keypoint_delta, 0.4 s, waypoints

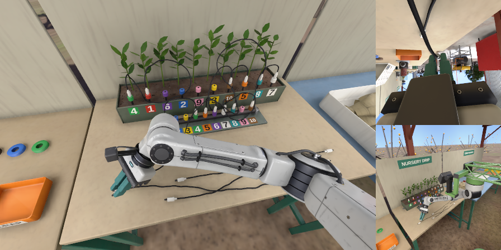R -196 460 149, -62 68 -40, 61 8 -79, 11. Base. Head -12 50. Camera 537, 0 77 64, 100 0 0

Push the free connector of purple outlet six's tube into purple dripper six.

R504382537548545526542548551 B500500500
